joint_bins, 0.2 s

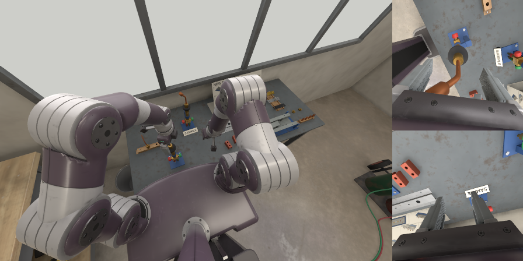R joints 8 -13 74 108 -1 -7 1, 327 -227 1018, 29 -4 -96, 14 99 0, 51. L joints -37 4 37 104 0 35 -83, 317 -6 1119, 0 1 -100, 86 -51 -1, 94. Torso joints 869. Base. Camera 4 -25 1728, 47 -18 -86, -36 -93 0

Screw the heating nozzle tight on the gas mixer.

128 128 128 128 128 128 128 139 129 130 127 126 129 129 211 255 128 128 128 128
